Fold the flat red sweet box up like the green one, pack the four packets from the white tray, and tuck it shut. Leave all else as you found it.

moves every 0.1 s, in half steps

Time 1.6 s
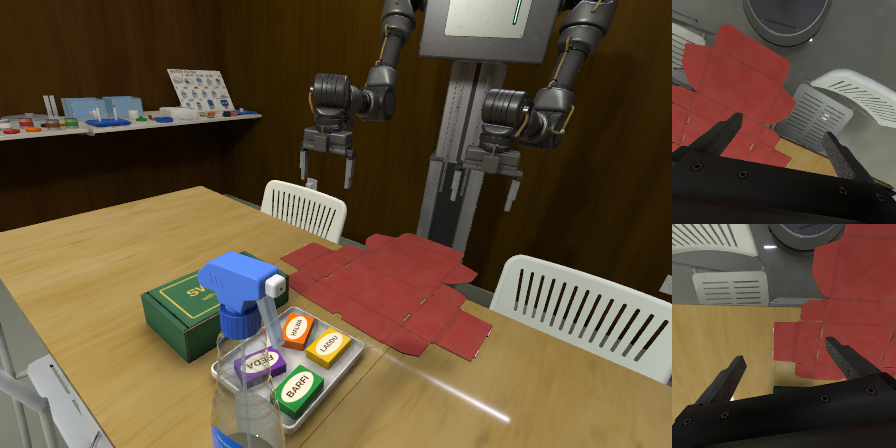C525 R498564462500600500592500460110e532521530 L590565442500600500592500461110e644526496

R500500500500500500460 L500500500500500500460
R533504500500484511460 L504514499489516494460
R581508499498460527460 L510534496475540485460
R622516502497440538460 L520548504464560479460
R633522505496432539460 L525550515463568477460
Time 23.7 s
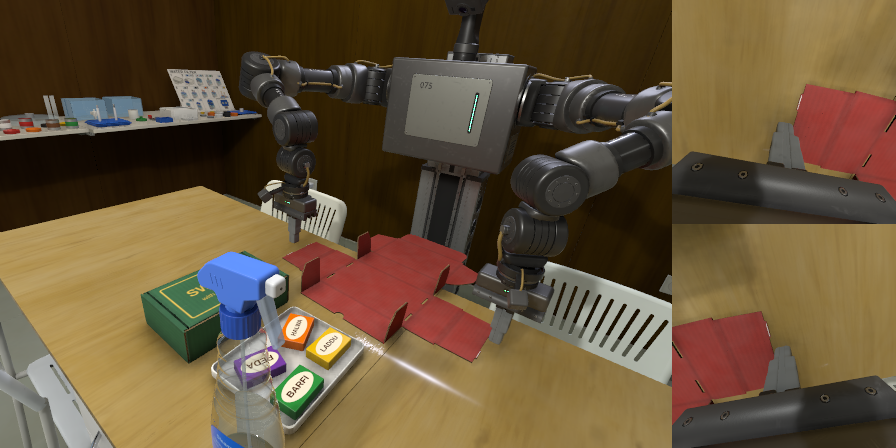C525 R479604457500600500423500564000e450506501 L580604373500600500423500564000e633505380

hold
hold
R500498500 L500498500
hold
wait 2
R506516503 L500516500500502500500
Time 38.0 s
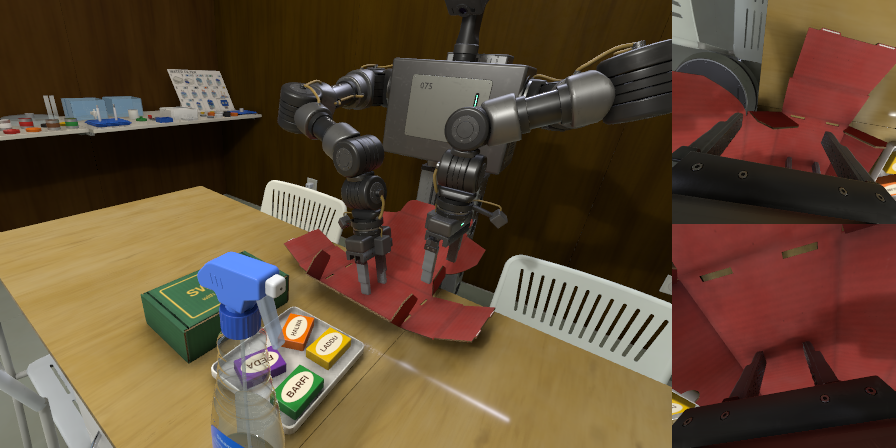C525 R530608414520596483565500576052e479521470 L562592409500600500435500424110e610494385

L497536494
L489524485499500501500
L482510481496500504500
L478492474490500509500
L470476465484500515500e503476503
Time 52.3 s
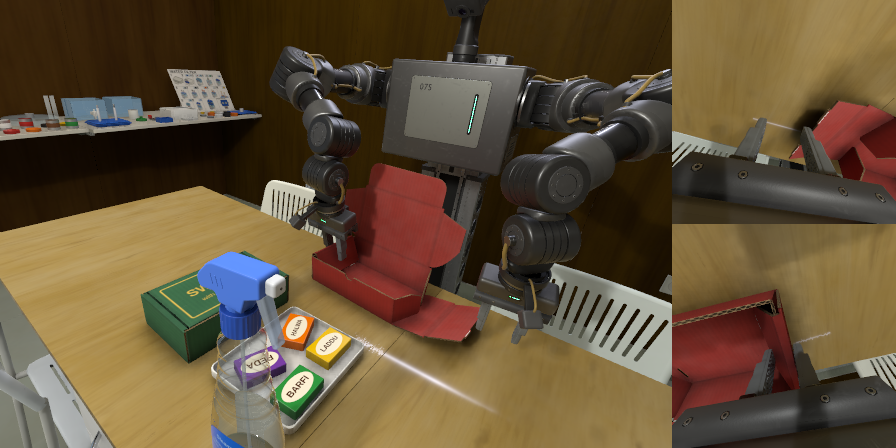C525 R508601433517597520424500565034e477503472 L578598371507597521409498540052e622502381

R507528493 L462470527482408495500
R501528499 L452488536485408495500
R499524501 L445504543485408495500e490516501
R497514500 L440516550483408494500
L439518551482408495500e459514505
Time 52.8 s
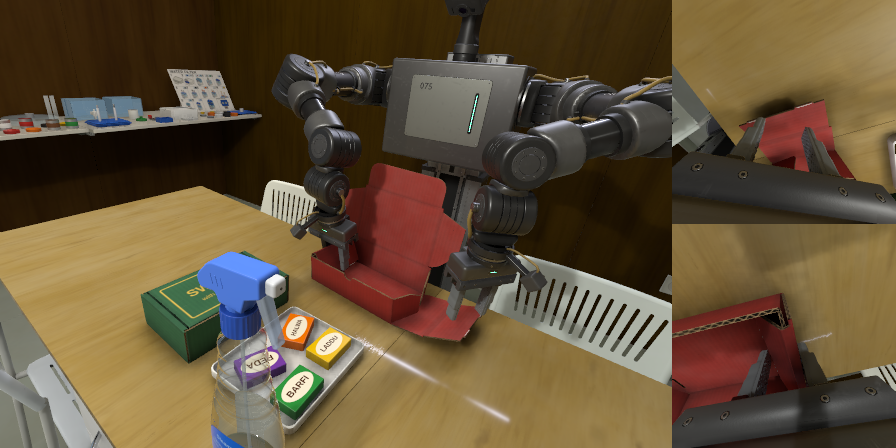C525 R508605432517597519425500566038e478507470 L567596380500599510404503472052e623504381

L441520551485408495500e444506511
L444516549485412495500
L465510533489442497500
L485506516496474498500
hold
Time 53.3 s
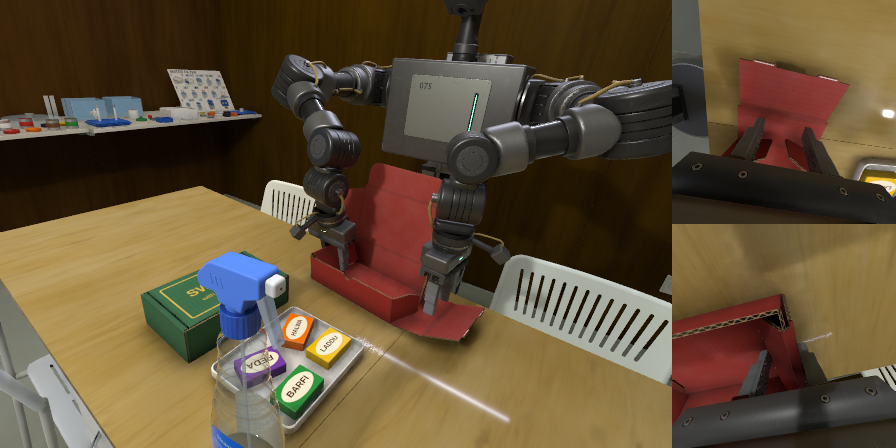C525 R508606433517597519425500566038e478507470 L556600389500600500434500425052e612507383

R503500500 L501500499
hold
hold
hold
L501498501
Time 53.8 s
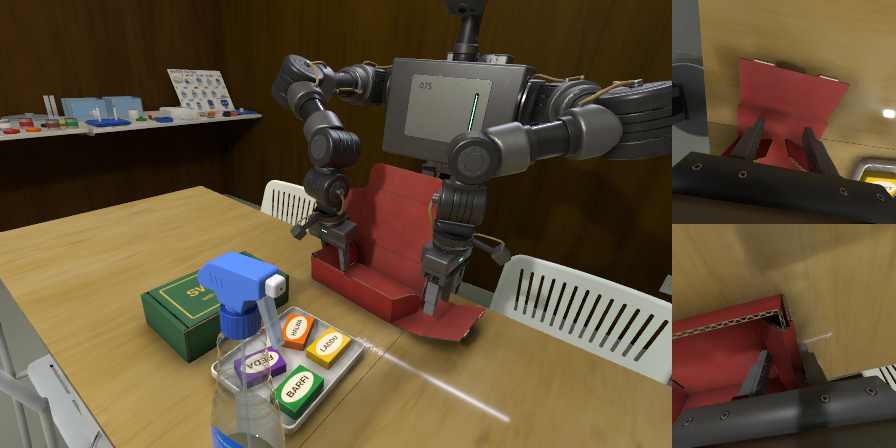C525 R508606433517597519425500566038e478507470 L557600389500600500434500425052e612507383

R501498501
hold
hold
hold
L479502519
L458506537e453496514
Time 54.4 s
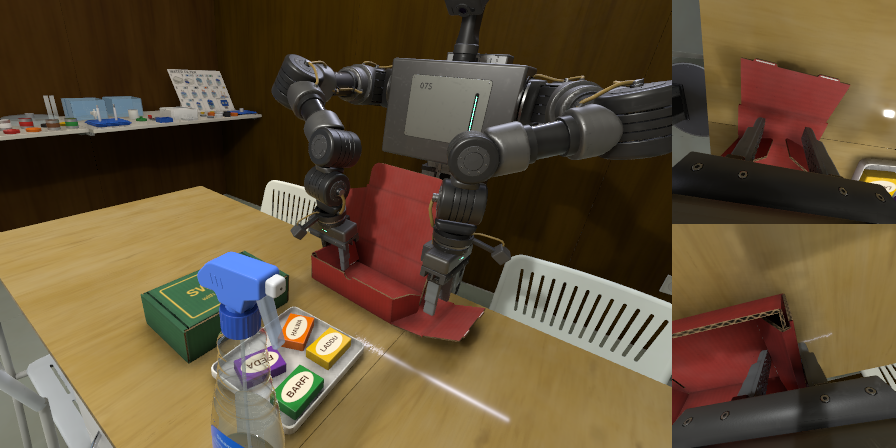C525 R508606433517597519425500566038e478507470 L556600390500600500434500425052e611507384

L449506545e443490520
L458502537e453486517
R499500501 L476500522
hold
L509496492
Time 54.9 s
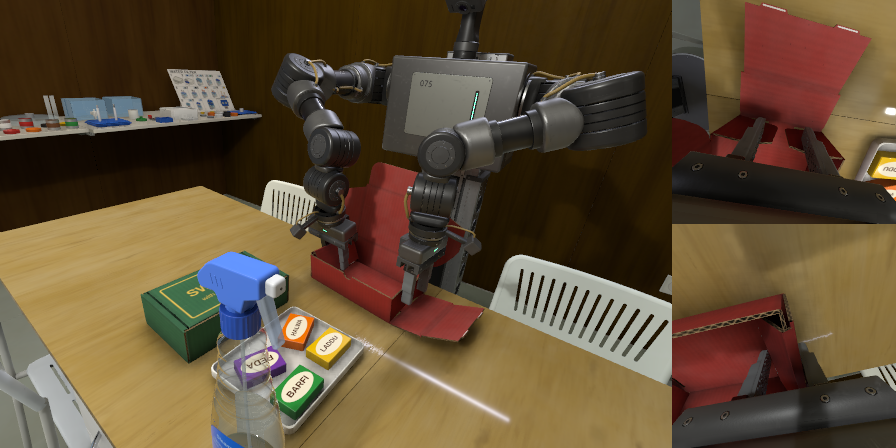C525 R508606433517597519425500566038e478507470 L547600397500600500434500425052e601505387

R501500499500500500497 L515480481499500501500
R500500500500500500490 L508456482496500504500
R500500500500500500490 L496440493491500508500
R499498501501500501490 L481452506491500508500
R499498501501500501509 L474482516493500507500
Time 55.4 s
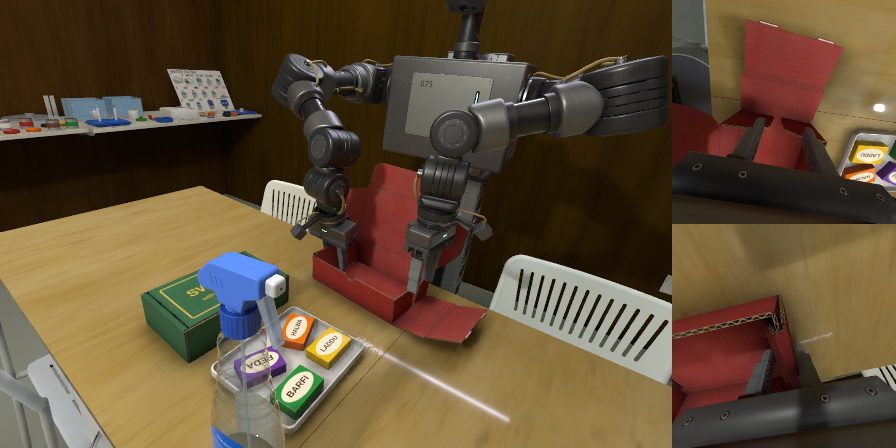C525 R508606433517597519425501566029e478507470 L548592394497600496434495425052e605499386

R500500500 L478512515
L490526507
L499522501
hold
hold
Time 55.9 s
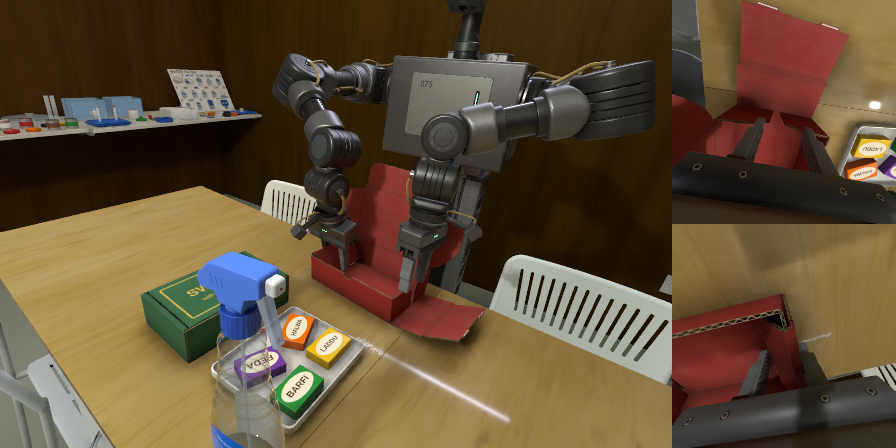C525 R508606433517597520425500566038e479507470 L545594397494600494434492425052e602501387

hold
hold
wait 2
L500506500499502501482
L500510500497502503500
L500512500494500505500
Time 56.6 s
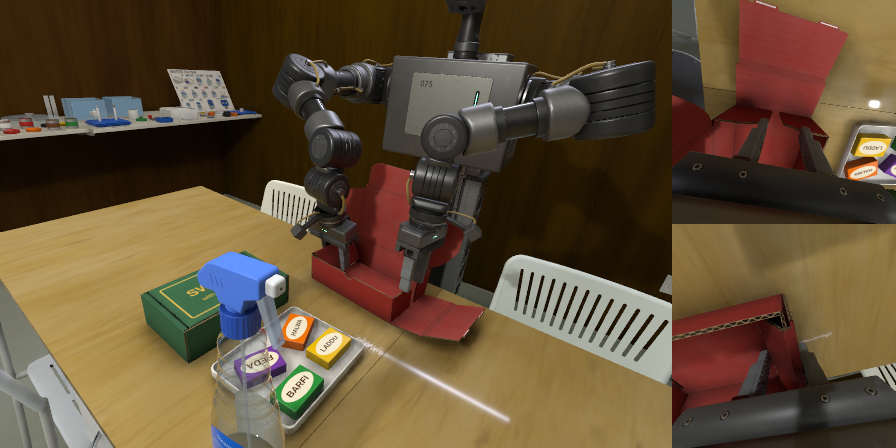C525 R508606433517597519425500566038e479507470 L544594397494600493434491426036e602501387

R499500501500500500497 L499512501493500507500
R496500504500500500490 L499512501491500508500
R491500508 L499514501493500507500
R491498508500500500509 L501514501496500504500
R488498508 L503514500499500501500
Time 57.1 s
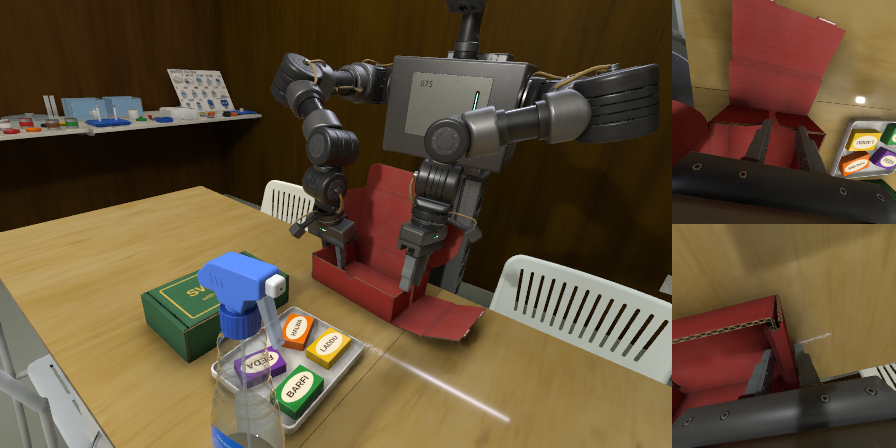C525 R507605434517597519425500566028e477507471 L544595397488598486435481427033e604502386

hold
hold
hold
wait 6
L504514502501500499492
L504516502
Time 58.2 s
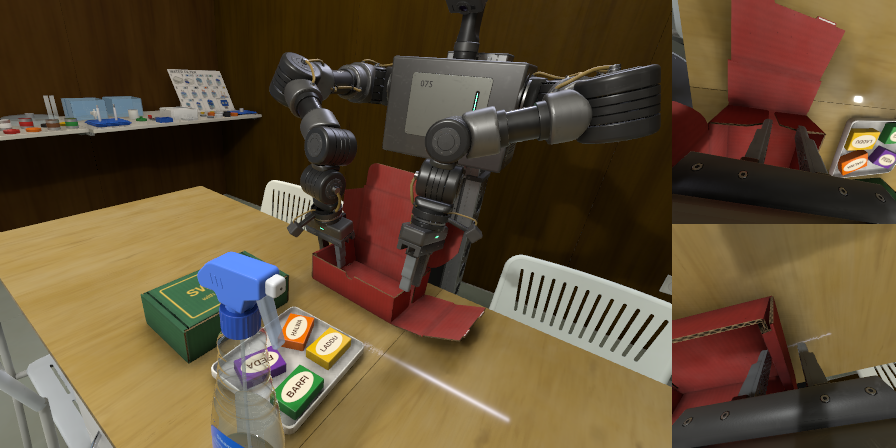C525 R506605435517597519425500566038e476506472 L544595396487598486435480427033e604502386

hold
L501514501
L500512500
R499502499
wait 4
R499500499500502500470
hold
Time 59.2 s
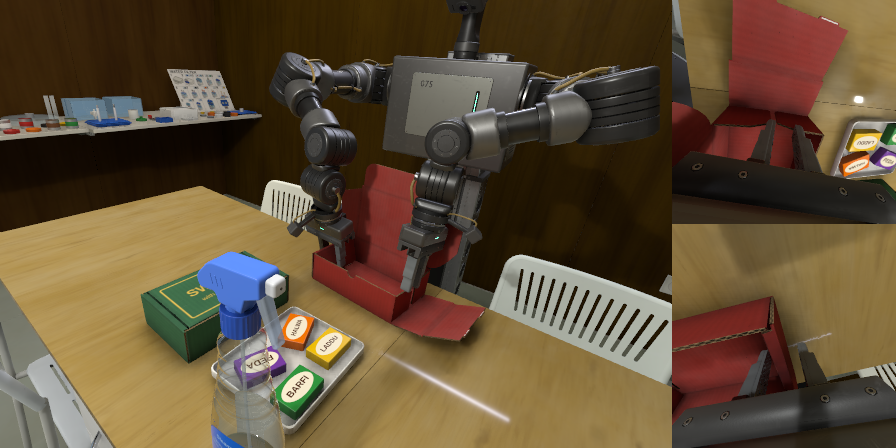C525 R506605435517597519425500567038e476506472 L544595397487598486435481427025e604503386

R499502499500500500500
R499502499
L501512499
hold
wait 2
R500508497
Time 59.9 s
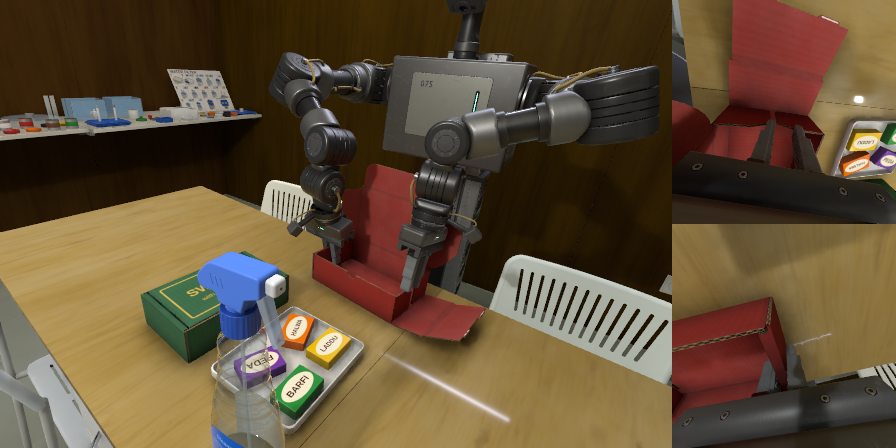C525 R506605435517597519425500566009e476506472 L544595397487598486435481427025e604503386

R500512497
R500518497
R499522499
R500526497
R499526499
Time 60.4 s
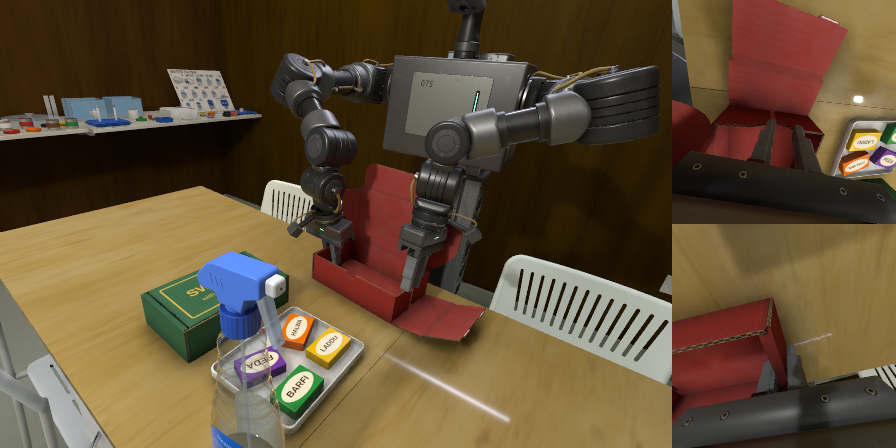C525 R506606435516597519425500566009e476507472 L544595397487598485435480427025e604503386

hold
hold
hold
R501508499501500499509
R503498497
R503492497
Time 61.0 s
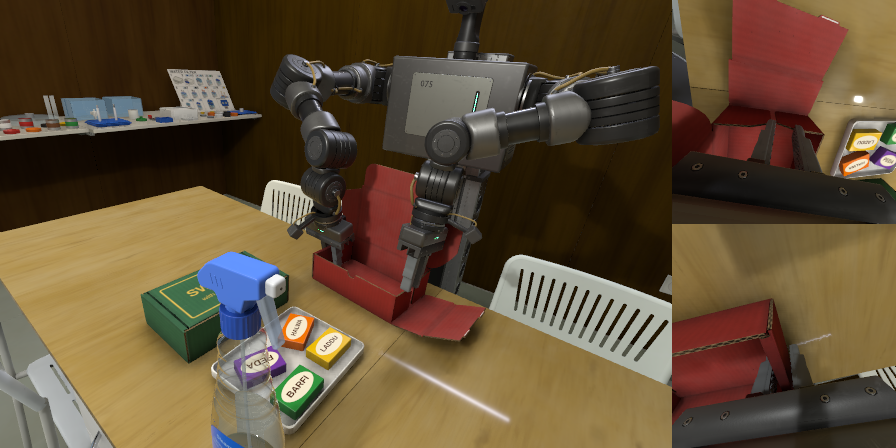C525 R506607435517597519425500566018e477508471 L544595397487598486435481427024e604503386

R500486497
hold
hold
hold
R500474500
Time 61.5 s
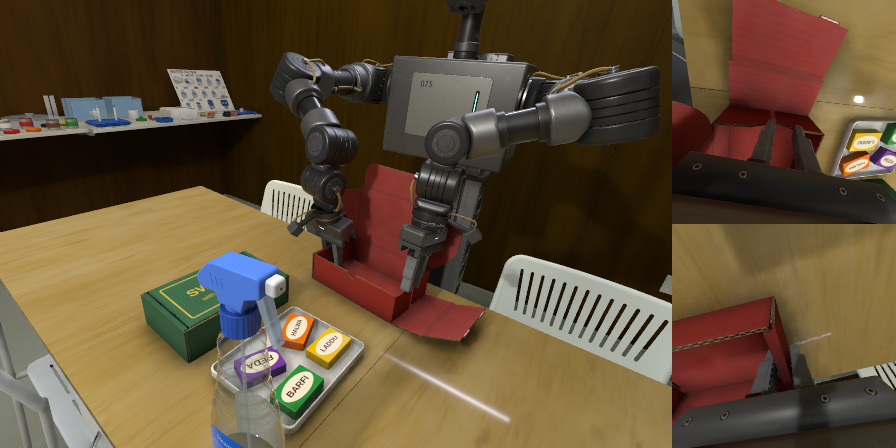C525 R506605434517597519425500566018e476506472 L544595397487598486435481427024e604503386

R500446500
R500424500
R499428501
R491450508
R484482512
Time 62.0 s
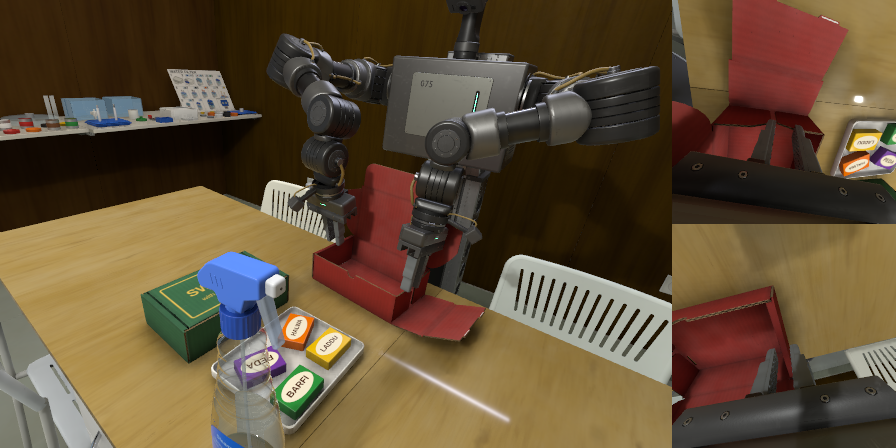C525 R506590435517597519425500566018e474496474 L544595397487598486435481427024e604503386

R485508511
R493522504
R497528500
R499528499
R499530499
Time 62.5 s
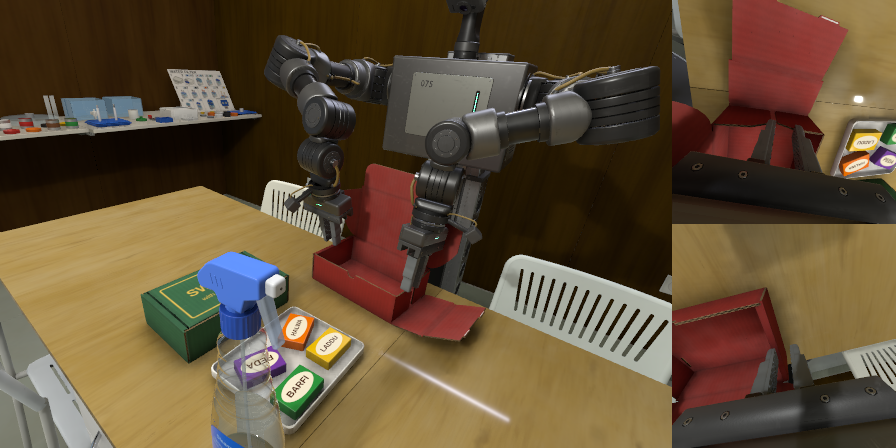C525 R504592437517597519425500566018e472498475 L544595397487598486435480427024e604503386

R497534500 L503506497503502497500
R497534500 L510478491504516496500
L523450481507532496500
R497526500 L537450466512554495500
R497520500 L551478455514570492500
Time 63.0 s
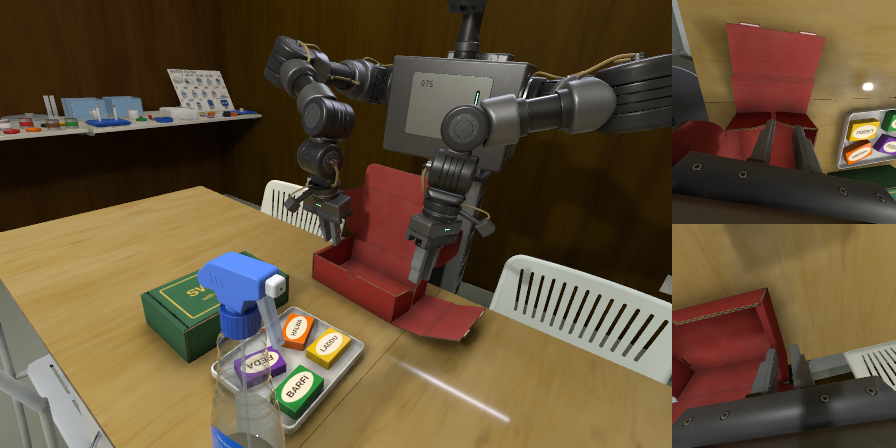C525 R504592437518597518425501566018e472498476 L547589395486599490425483436025e611498384

L557498450517580492500e566482486
L557500450517582495500
R497520500 L559498451516584494500
L561500451516584494500
L560500450516584494500
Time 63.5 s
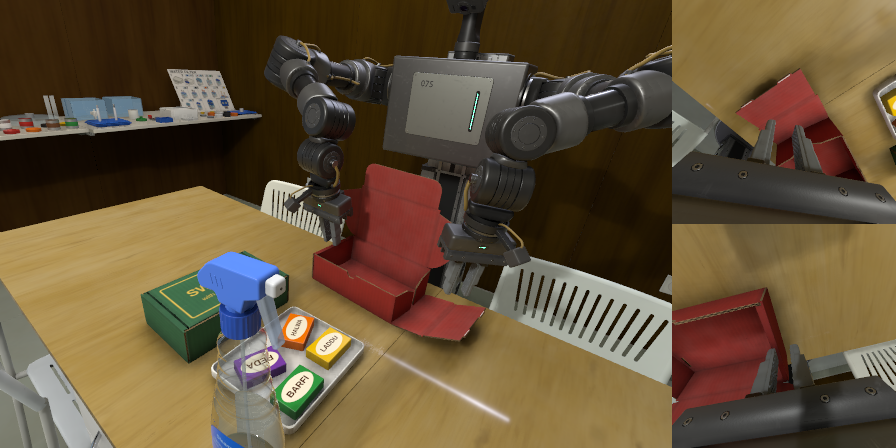C525 R504592437517597519425501566018e472498475 L562587384493599511400493496025e623494382

L561502449516584494500
L561506449514584495500
L559518451514578495500
L540560466510558496500
L515596484506532497500e465572500
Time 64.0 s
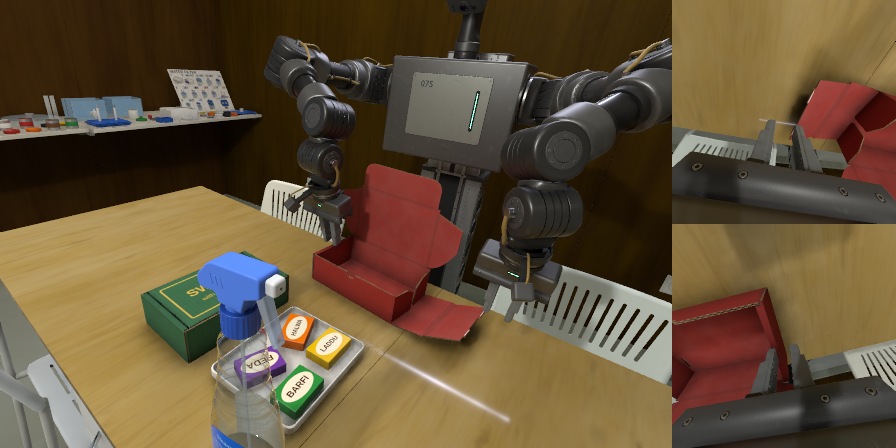C525 R504592437517597519425501566018e472498475 L578591372510597523421493561025e618494383

L503582497e482566498
L499538499e494532500
Le503506500
Re504508496
hold
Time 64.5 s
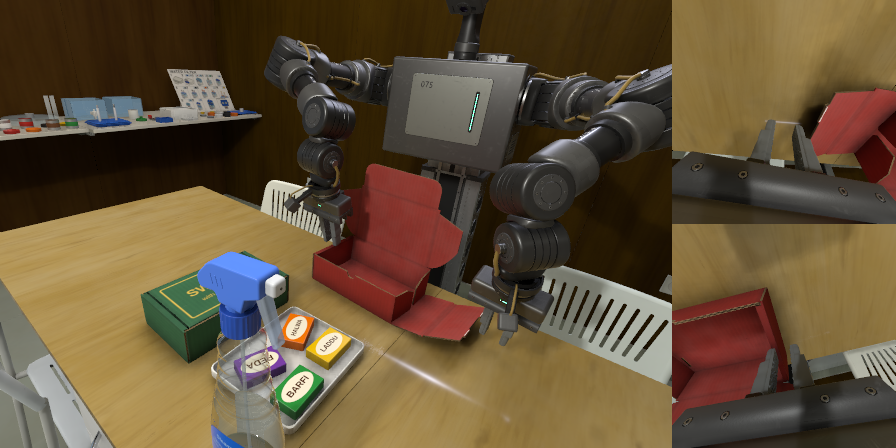C525 R504592437518597519425501566018e472498476 L578601372511597524424493565025e616502382

L497502497
L499504499501502499500
hold
hold
hold
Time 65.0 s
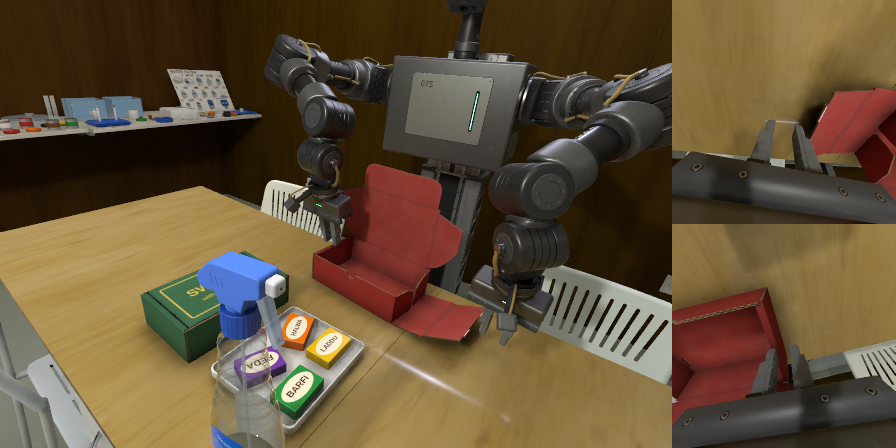C525 R504592437518597519425501566018e472497475 L578601372512596524425493566025e615502383

hold
L497504497
L496506496
hold
hold
L497502497
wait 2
L497502497500500500527
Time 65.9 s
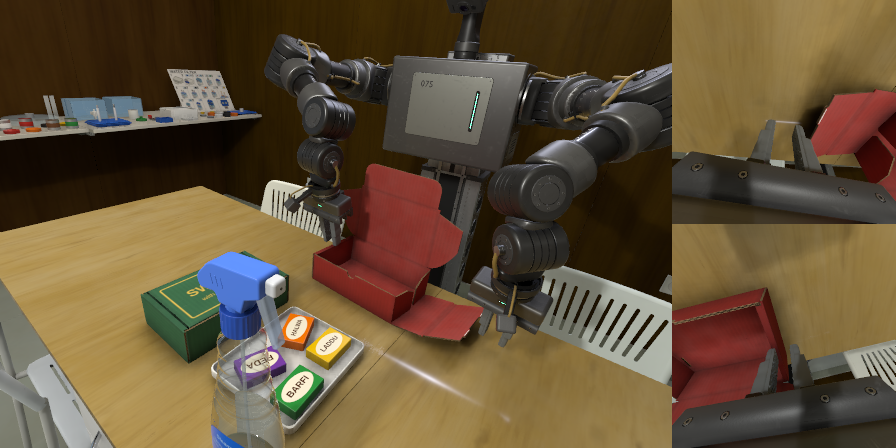C525 R504592437517597519425501566018e472497475 L578602372512596524425493566025e615502383

hold
hold
hold
hold
hold
L494498503503498503500
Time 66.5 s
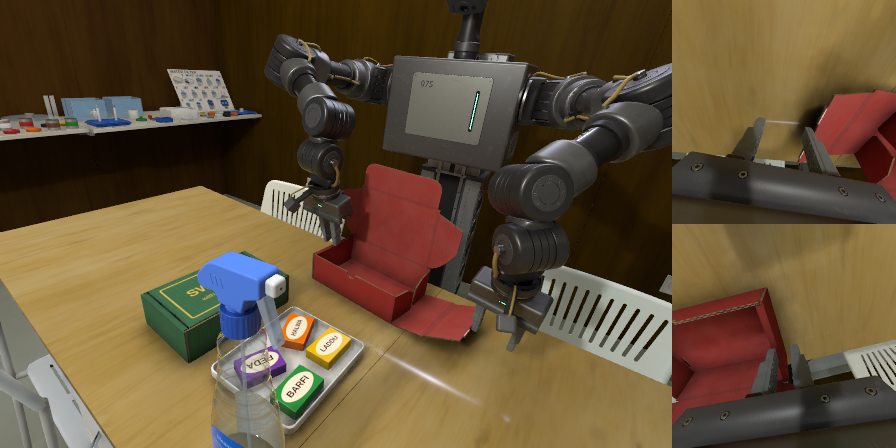C525 R504592437517597519425501566018e472497475 L578602371512596524425493566052e615502383

L486486508511498512500
L468466524518498519500
L447440543520496522500
L428428561520496522500
L419436569518496519500
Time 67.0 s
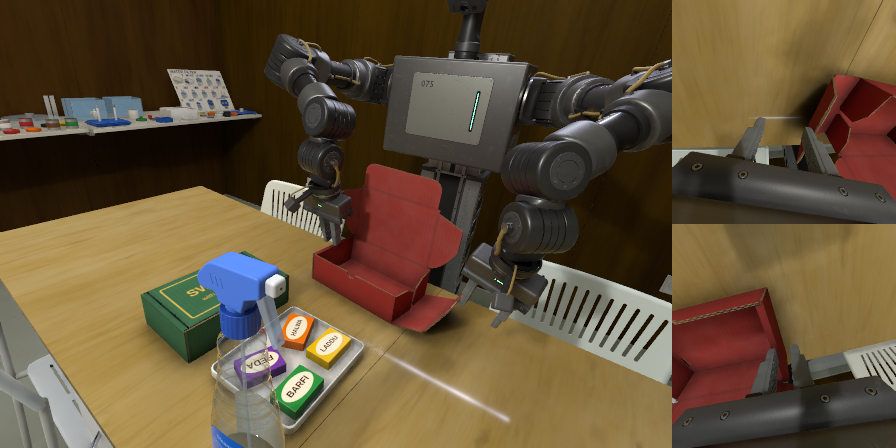C525 R504592437517597519425500566018e472497475 L570591379498594535426475562052e621499382

L418458570515498513500
L421478568
L425496564501500499500
L428512558493502493500
L436526551488502487500
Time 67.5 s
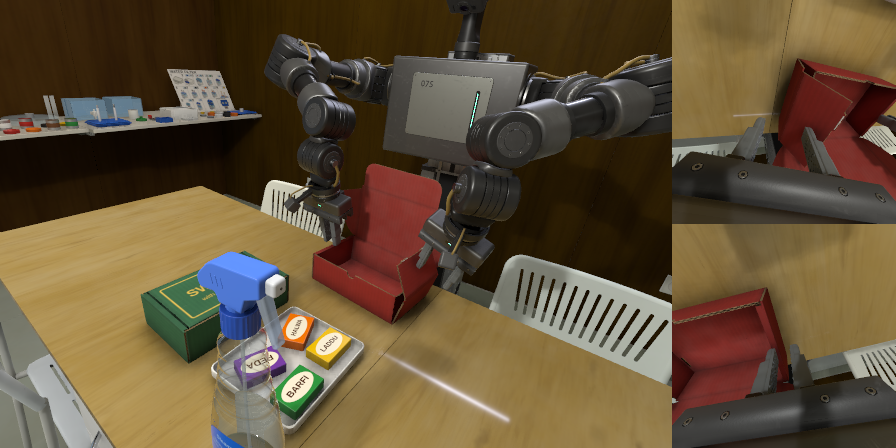C525 R504592437517597519425501566018e472497475 L553585393493591540427468560052e612499384

L442538546485502484500
L456546535482504481500
L474546519482504478500
L490544504481504477500
L502542493481504479500
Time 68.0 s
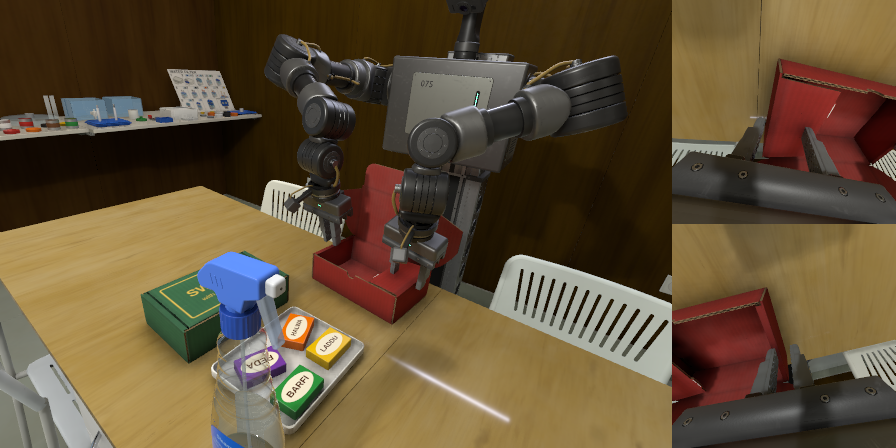C525 R504592437517597519425501566018e472497475 L543594402510596526425490565052e592501392

L506544489485504484500
L505552490
L506552492496500496500
L512540486499500499500
L515524484
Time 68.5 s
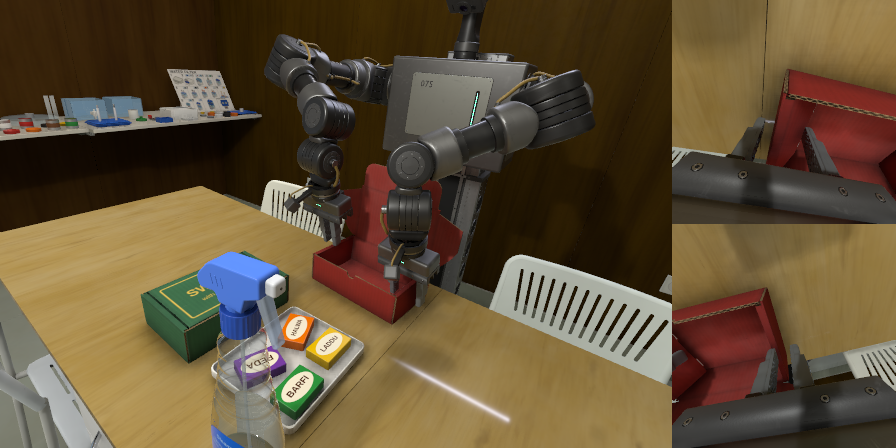C525 R504592437518597519425501566018e472497475 L545604400517597519425500567052e587507395

hold
L502506493
hold
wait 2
L497504497500500500460
L497504497500500500460
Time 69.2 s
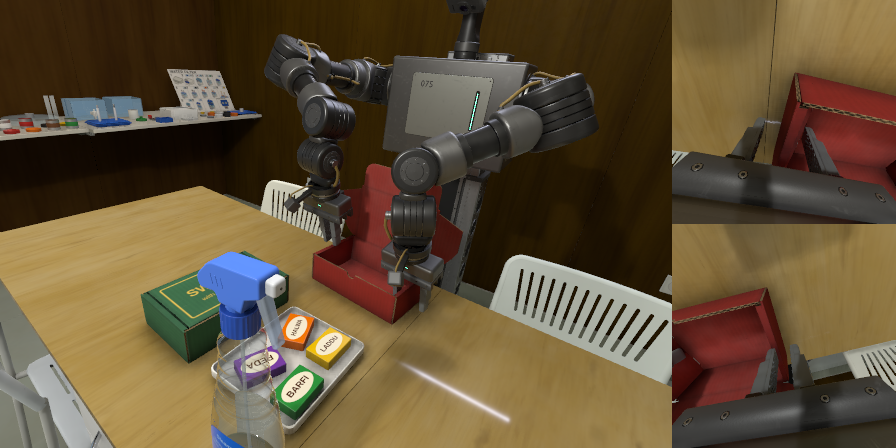C525 R504592437517597519425501566018e472497475 L546605399517597519425500567052e587508394

L500502497500500500460
L500502497499500499461
hold
hold
L499508499
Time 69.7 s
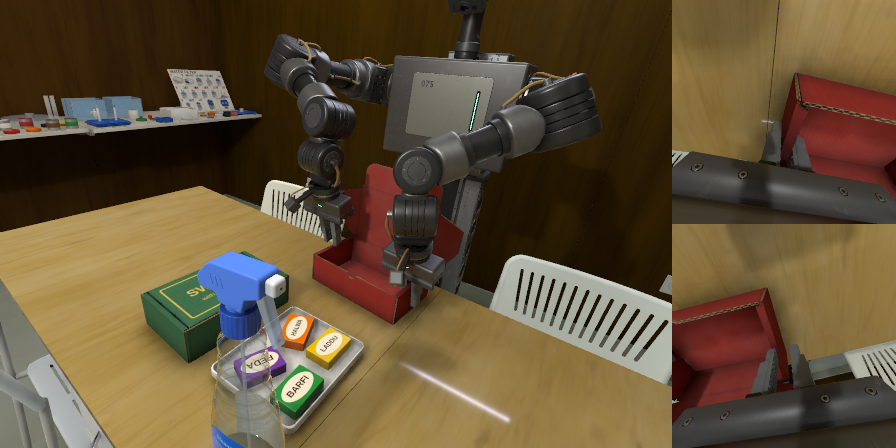C525 R505592436518597518425501566018e472497475 L547605399516597519425500566009e588508394

L497510497
L497516497
L497520497
L497526497
L497528497
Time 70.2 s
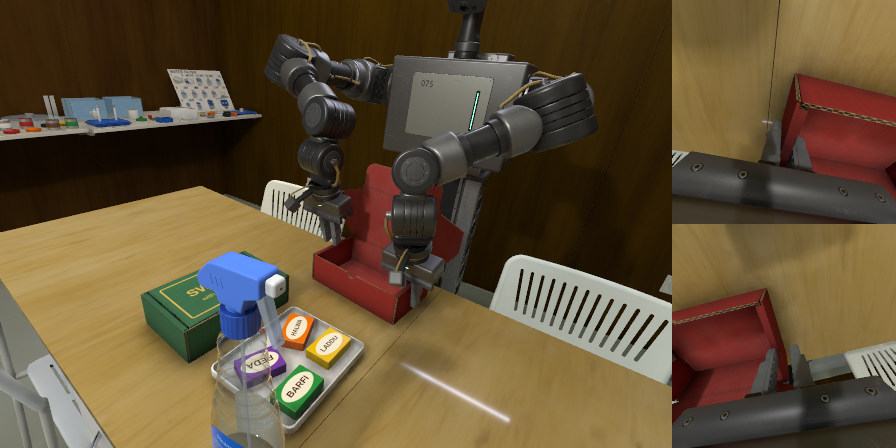C525 R504592436517597518425501566018e472497475 L547606399517597518425501566010e587508394

L499530499
hold
hold
L499522499504502499500
hold
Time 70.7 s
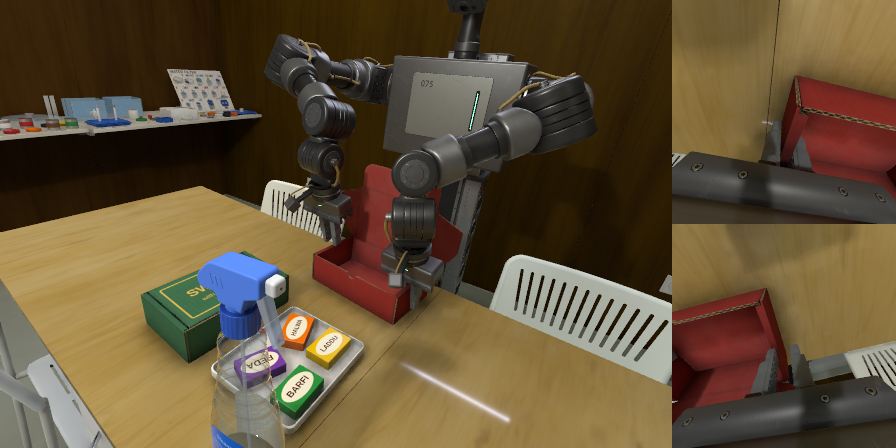C525 R504592436517597518425501566018e472497475 L546607399516597518425500566010e587509394

hold
L499510499501502499509
L501498499
L501490499
L500484500
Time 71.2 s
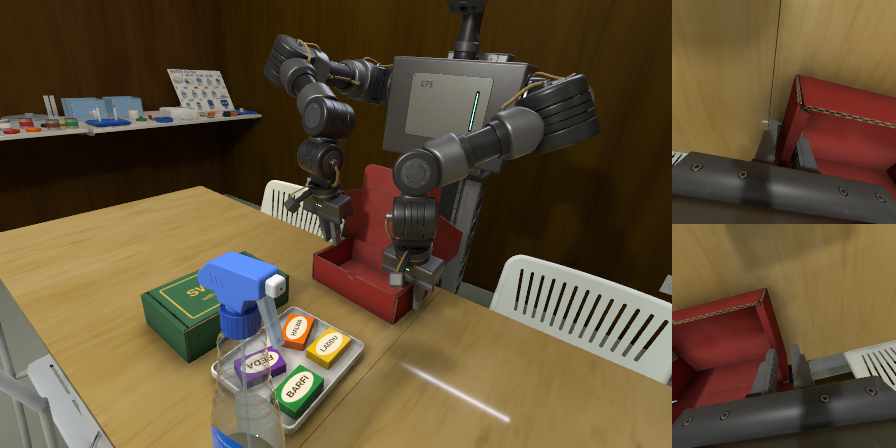C525 R504592436518597519425501566018e472497476 L547605398517597519425500566019e588508394

L497488500
hold
hold
hold
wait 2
L499478499
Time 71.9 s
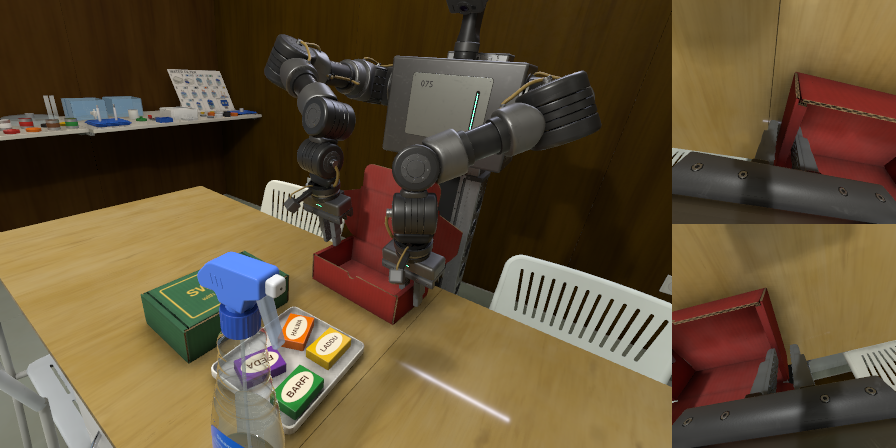C525 R504592436518597519425501566018e472497475 L547604399517597519425500567019e588507394

L499452499
L497430497e513442496
L500430497
L507452490
L515482484
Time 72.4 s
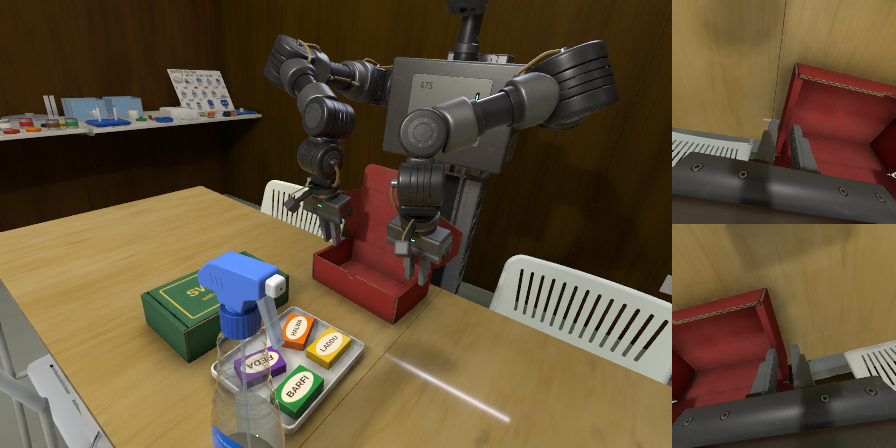C525 R504592436518597518425501566018e472498476 L547590398517597518425500567019e591496393

L512510486
L503522492
L497528497
L499528499
L499530499
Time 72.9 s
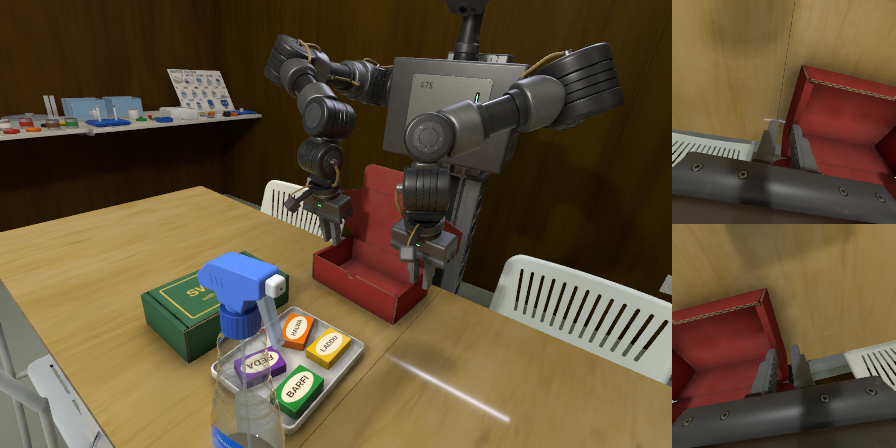C525 R504592436517597518425501566018e472498475 L549592397517597519425500567018e592498393

L500536497
L500536497
hold
hold
hold
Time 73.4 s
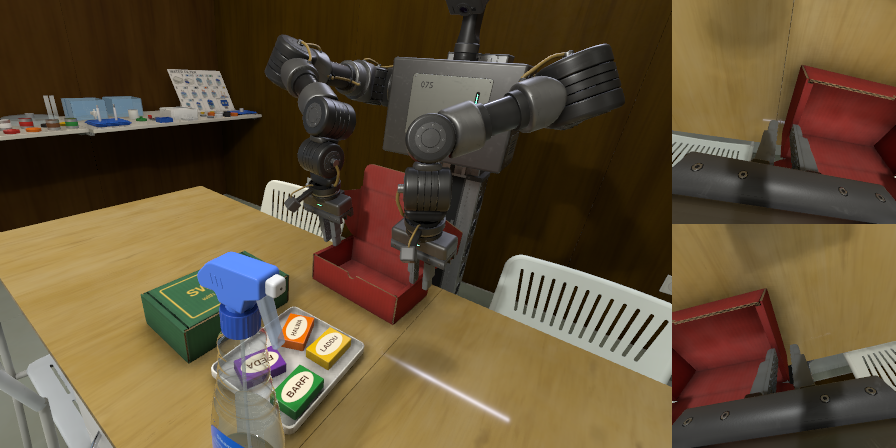C525 R504592436517597518425501566018e472498475 L549592397516597519425499567018e592498392

R497502500 L500512497500498497512
R494484503503500500500 L497488497500504497500
R472456523500500503500 L483470496500532503500
R446432547493500507500 L466456499497564511500
R422426572488500511500 L450464505496588517500
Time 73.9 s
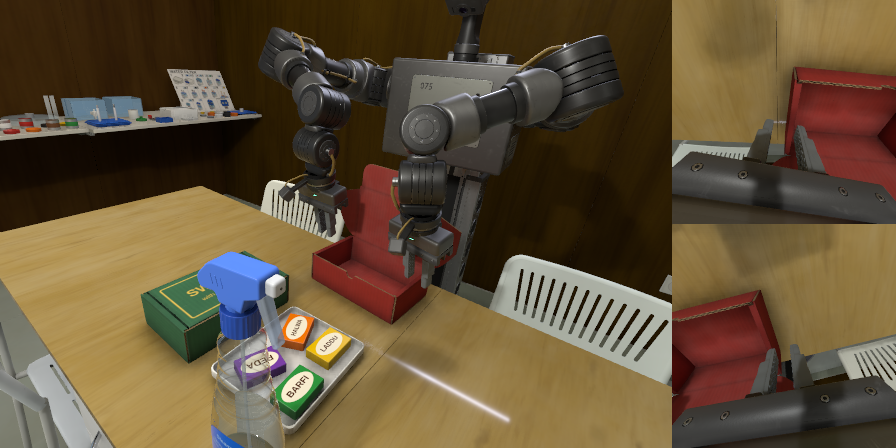C525 R499586440515597517425500566018e467492481 L546588395517597516440497580030e590493394

R412438581485500514500e427438600 L437480509498600518500
R409448581485500514500e432444609 L429496506498604518500
R411450577485500514500 L428500501499606520500
R410450580485500514500 L432502506499606520500e469488528
R416452575485500514500 L433502510499602520500e472498523
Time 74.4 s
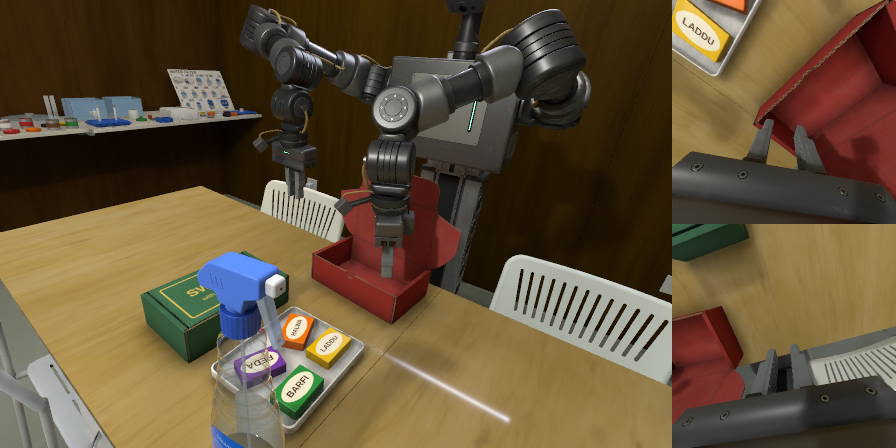C525 R480573457505600505425501566018e451479508 L531586397510599504514495599030e579487404

R443468553 L440522509498588518500e478514515
R475488523498500504500 L452548507498568513500e481542506
L473570500500540508500
L490576498
R503500497 L501552499e497546494
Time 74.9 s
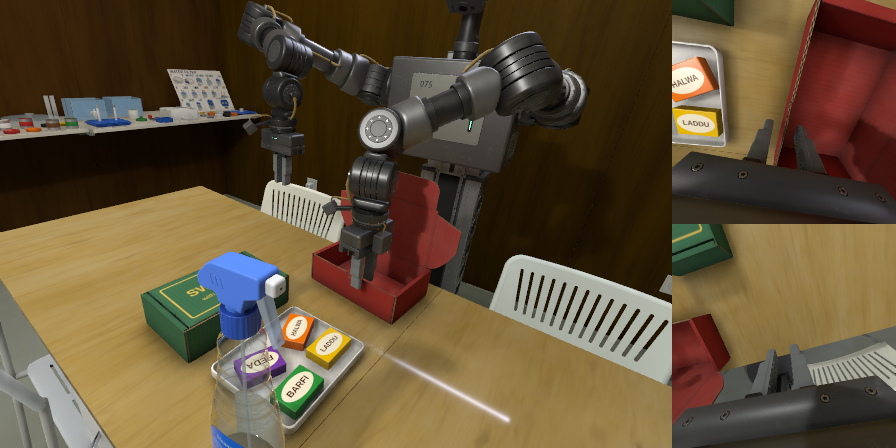C525 R470568466500600500425500566018e447476518 L520597398500600500567500575030e574496406

hold
L501502501
hold
hold
hold
